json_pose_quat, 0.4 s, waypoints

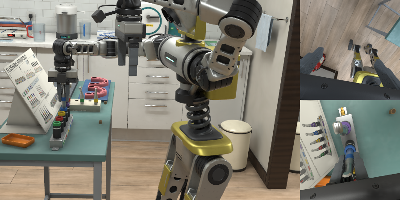R 457 -278 130, 0 0 -100, -97 24 0, 17. L 338 272 389, 0 0 -100, 0 -100 0, 110. Base. Camera 595 1270 626, -30 -91 -30, -95 30 5
{"right": {"position": [0.457, -0.278, 0.130], "rotation": [0.000, -0.615, 0.789, 0.000], "gripper": 0.017}, "left": {"position": [0.338, 0.272, 0.389], "rotation": [0.000, 1.000, 0.001, 0.000], "gripper": 0.110}, "base": [0.000, 0.000, 0.000]}

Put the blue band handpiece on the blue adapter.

{"right": {"position": [0.457, -0.278, 0.124], "gripper": 0.000}}
